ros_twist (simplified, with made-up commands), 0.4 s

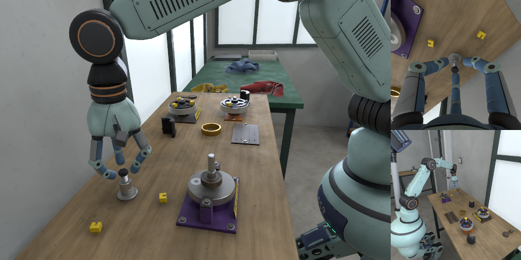R 552 110 111, 4 -5 -100, 100 -9 5, 34, tips 0 -24 146, 21 13 146, -23 13 147. Base. Camera 388 514 388, 3 -90 -44, -100 -1 -3

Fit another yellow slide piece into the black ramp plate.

twist: {linear: {x: 0.110, y: 0.124, z: -0.111}, angular: {x: 0.14, y: 0.09, z: -0.93}}
gripper: {position: 0.034}
thumb: {thumb_x: 0.000, thumb_y: 0.000, thumb_z: 0.000}
index: {index_x: 0.000, index_y: 0.000, index_z: 0.000}
middle: {middle_x: 0.000, middle_y: 0.000, middle_z: 0.000}
cmd_vel: {linear: {x: 0.000, y: 0.000}, angular: {z: 0.000}}
